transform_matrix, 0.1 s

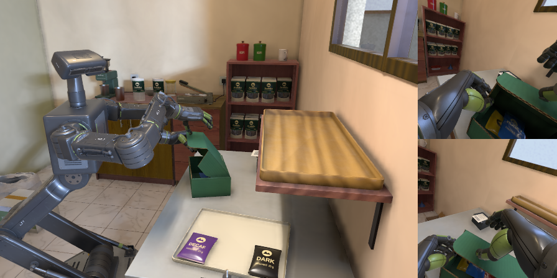R 504 -35 246, 31 37 -88, 92 12 37, 64, tips 15 7 125, 21 87 125, 4 86 125, -12 87 122, -27 89 109. L 501 38 132, 75 -39 -53, -56 -81 -20, 4, tips 15 -37 125, 21 -59 126, 3 -51 126, -13 -46 121, -28 -50 109. Base. Camera 416 -1259 636, 10 94 -34, 99 -11 0
right matrix: -0.245 0.919 0.308 0.504 0.921 0.121 0.371 -0.035 0.304 0.375 -0.876 0.246; gripper: 0.064; thumb: 0.015 0.007 0.125; index: 0.021 0.087 0.125; middle: 0.004 0.086 0.125; ring: -0.012 0.087 0.122; little: -0.027 0.089 0.109
left matrix: 0.348 -0.559 0.753 0.501 -0.444 -0.806 -0.393 0.038 0.826 -0.197 -0.529 0.132; gripper: 0.004; thumb: 0.015 -0.037 0.125; index: 0.021 -0.059 0.126; middle: 0.003 -0.051 0.126; ring: -0.013 -0.046 0.121; little: -0.028 -0.050 0.109
base: 0.000 0.000 0.000

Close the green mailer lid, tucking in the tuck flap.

right matrix: -0.245 0.920 0.307 0.503 0.921 0.121 0.371 -0.037 0.304 0.374 -0.876 0.235; middle: 0.004 0.086 0.126
left matrix: 0.356 -0.568 0.742 0.500 -0.452 -0.800 -0.395 0.037 0.818 -0.195 -0.542 0.132; gripper: 0.013; thumb: 0.015 -0.031 0.124; index: 0.021 -0.065 0.126; middle: 0.003 -0.059 0.125; ring: -0.013 -0.055 0.121; little: -0.028 -0.058 0.109
